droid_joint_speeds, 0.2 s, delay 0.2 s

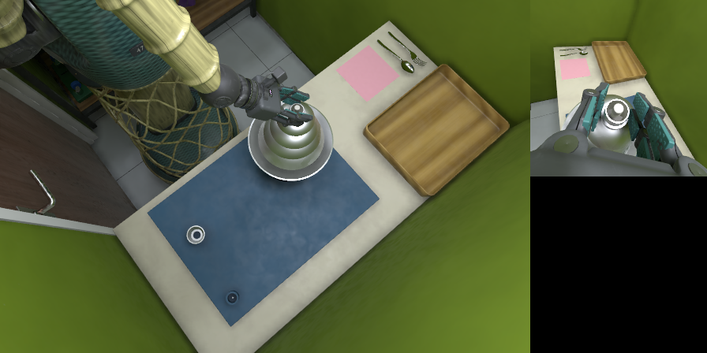R joints 154 -14 33 131 149 -30 10, 561 204 371, 41 64 -65, 84 -54 0, 43. Torso joints 752. Camera 780 -78 1116, -18 15 -97, 63 78 0

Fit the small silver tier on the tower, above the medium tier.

[-0.08, 0.02, 0.00, 0.00, 0.09, -0.03, -0.14, 0.72, 0.001]
